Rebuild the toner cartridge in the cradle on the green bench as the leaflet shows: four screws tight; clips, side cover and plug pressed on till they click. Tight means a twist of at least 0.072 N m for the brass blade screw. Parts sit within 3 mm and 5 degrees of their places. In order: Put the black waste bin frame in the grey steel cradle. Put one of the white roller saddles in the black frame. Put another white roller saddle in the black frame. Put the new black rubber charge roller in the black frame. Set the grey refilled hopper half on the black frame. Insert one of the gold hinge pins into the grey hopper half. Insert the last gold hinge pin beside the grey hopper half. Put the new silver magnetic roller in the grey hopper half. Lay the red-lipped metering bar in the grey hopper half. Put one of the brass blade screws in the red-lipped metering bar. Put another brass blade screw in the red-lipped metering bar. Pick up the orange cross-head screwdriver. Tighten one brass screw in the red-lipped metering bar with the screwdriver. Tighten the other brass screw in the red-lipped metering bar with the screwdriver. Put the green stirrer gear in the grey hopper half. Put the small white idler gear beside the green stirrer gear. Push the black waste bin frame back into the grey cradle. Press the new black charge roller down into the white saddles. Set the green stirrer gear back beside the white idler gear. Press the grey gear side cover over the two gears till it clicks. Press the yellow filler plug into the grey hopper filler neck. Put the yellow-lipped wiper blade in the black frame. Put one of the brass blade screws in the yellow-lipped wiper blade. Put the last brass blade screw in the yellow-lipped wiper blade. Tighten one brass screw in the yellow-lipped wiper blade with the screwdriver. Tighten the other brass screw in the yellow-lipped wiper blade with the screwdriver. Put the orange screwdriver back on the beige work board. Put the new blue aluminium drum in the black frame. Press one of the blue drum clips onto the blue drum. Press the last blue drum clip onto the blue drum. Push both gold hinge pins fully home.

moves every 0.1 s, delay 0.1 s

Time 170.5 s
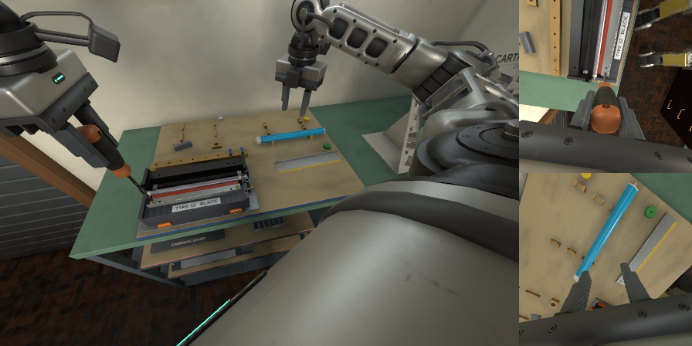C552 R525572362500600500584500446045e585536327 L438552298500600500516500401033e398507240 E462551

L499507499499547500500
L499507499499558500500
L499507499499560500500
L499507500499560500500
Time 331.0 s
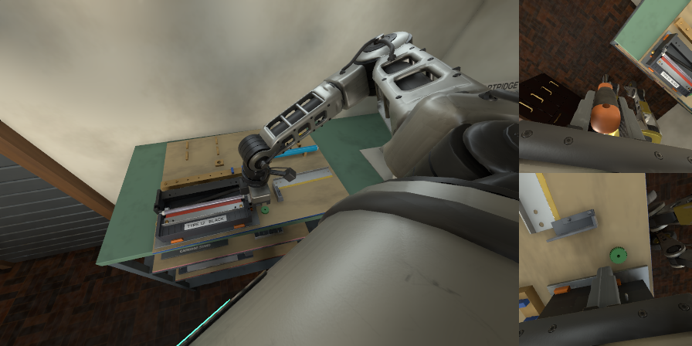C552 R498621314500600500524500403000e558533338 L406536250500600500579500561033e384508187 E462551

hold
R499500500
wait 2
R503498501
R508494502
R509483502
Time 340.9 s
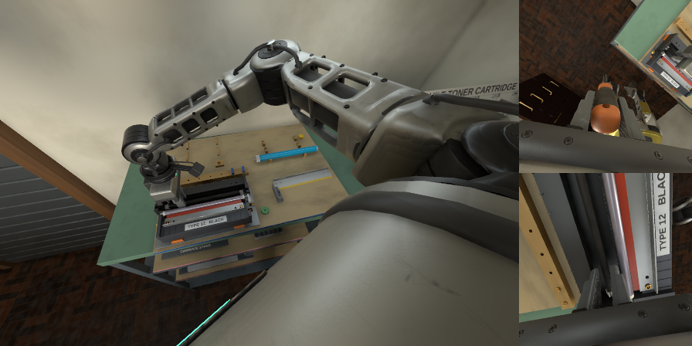C552 R442613311500600500524500403016e507534330 L406537250500600500579500561033e384508187 E462551

hold
hold
hold
hold
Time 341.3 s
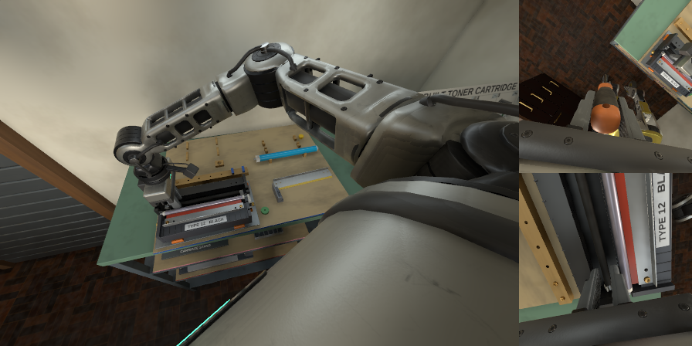C552 R441613310500600500524500403016e506534330 L406537250500600500579500561033e384508187 E462551

R495500499
R490500498
R486500497
R486500497
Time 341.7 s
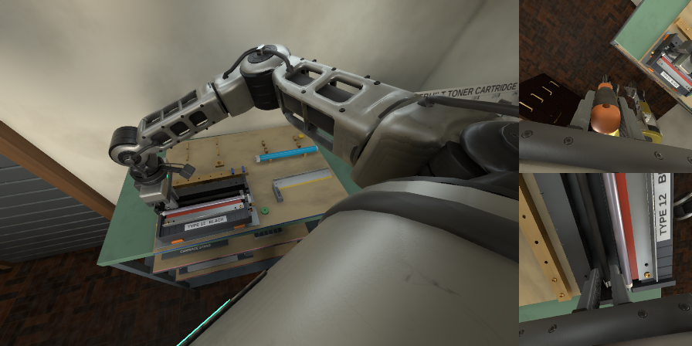C552 R437613310500600500524500403016e503535328 L406537250500600500579500561033e384508187 E462551

R488500497
R490500497
R493500498
hold
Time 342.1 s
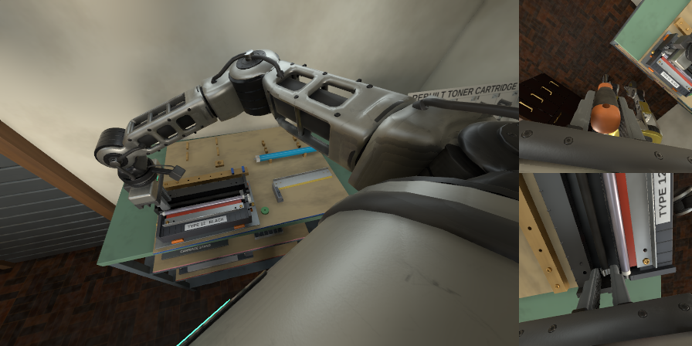C552 R433613309500600500524500403016e500535326 L406537250500600500579500561033e384508187 E462551

hold
hold
R500501500
R500503500
R500505500
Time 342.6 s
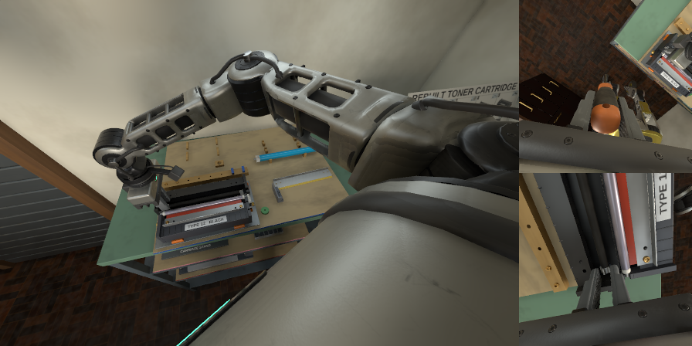C552 R433613309500600500524500403016e499536325 L406537250500600500579500561033e384508187 E462551

R500506500
R500506500
R500506500
R500506500
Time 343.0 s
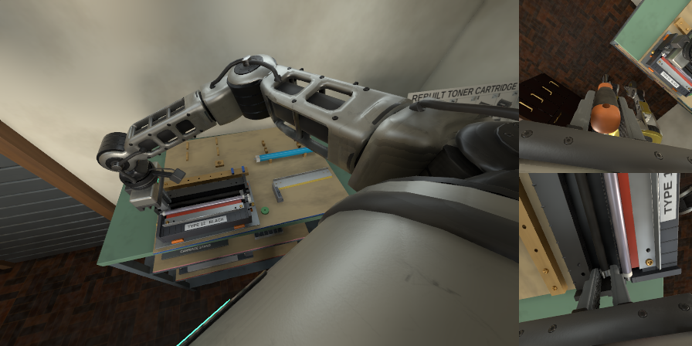C552 R433616309500600500524500403016e499537325 L406537250500600500579500561033e384508187 E462551

R500504500
R500502500
hold
hold
hold
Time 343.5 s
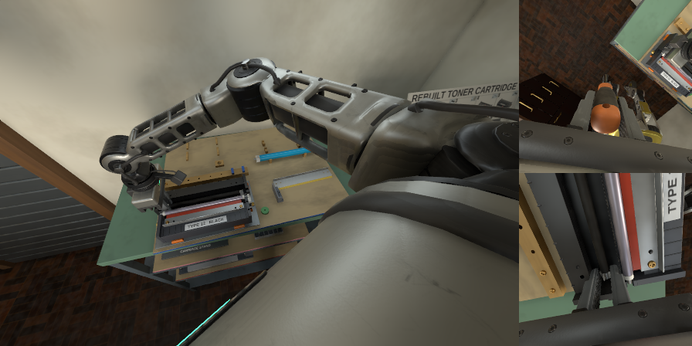C552 R433617309500600500524500403016e499538325 L406537250500600500579500561033e384508187 E462551

R501500499
hold
R500500499
R500500499
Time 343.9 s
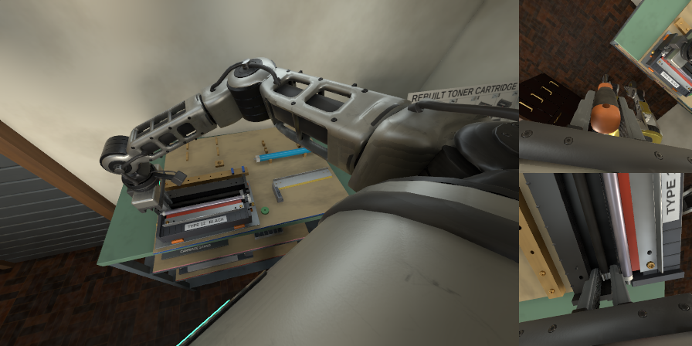C552 R433617308500600500524500403016e499538325 L406537250500600500579500561033e384508187 E462551

R500500498
hold
hold
hold
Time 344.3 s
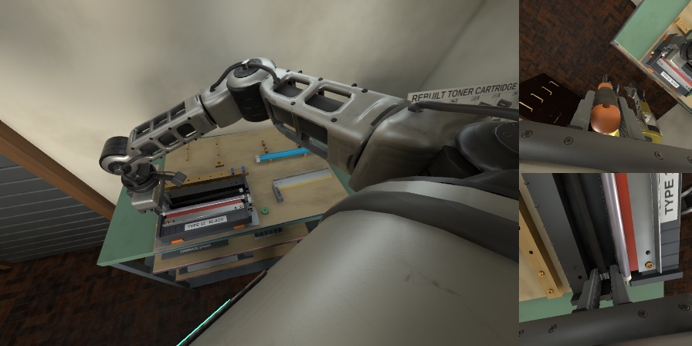C552 R433617308500600500524500403016e499538325 L406537250500600500579500561033e384508187 E462551

hold
R500500501
R500498502
R500493502
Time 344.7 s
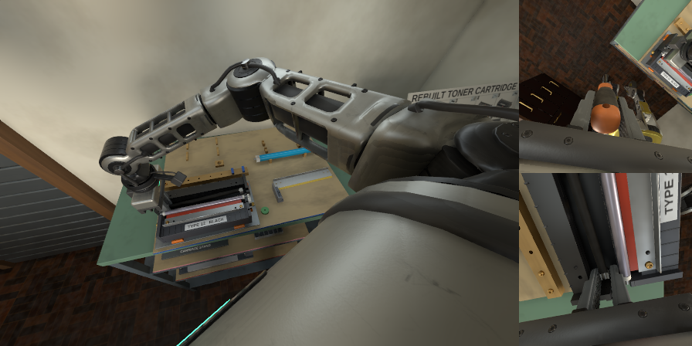C552 R433617308500600500524500403016e499538325 L406537250500600500579500561033e384508187 E462551

R501488501
R507488502
R514492504
R518496505
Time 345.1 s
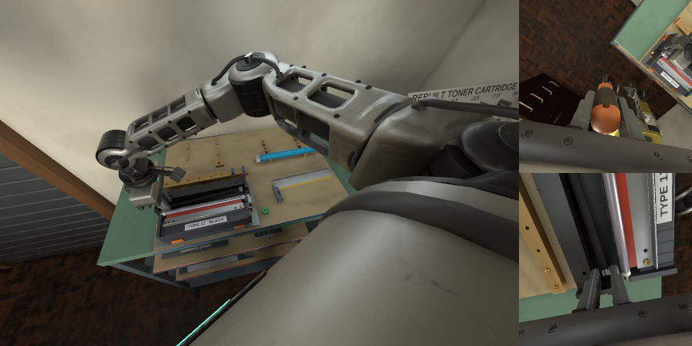C552 R435613309500600500524500403016e502535327 L406537250500600500579500561033e384508187 E462551

R517499504
R510500502
R504501501
hold
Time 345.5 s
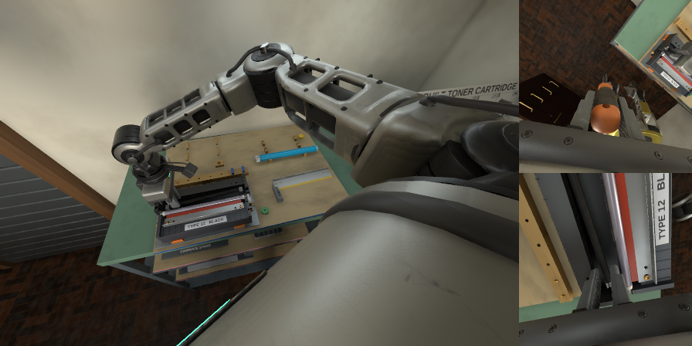C552 R440612310500600500524500403016e506534330 L406537250500600500579500561033e384508187 E462551

R500500500
R501499500
R507494502
R515490505
R528487507
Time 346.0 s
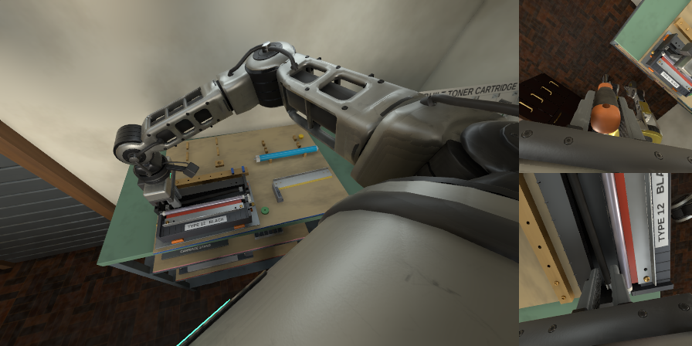C552 R443611311500600500524500403016e510532332 L406537250500600500579500561033e384508187 E462551

R540488510e536485516 Le501500500
R550492512
R555497513
R557498514
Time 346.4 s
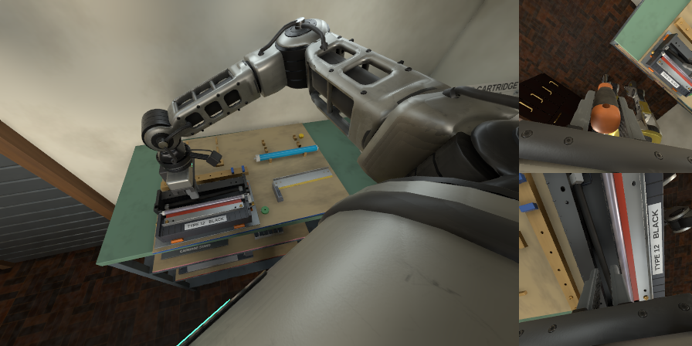C552 R460606315499600500524501403016e528527338 L406536250500600500579500561033e384508187 E462551

R557499513
R553501512
R545504511
R533504508
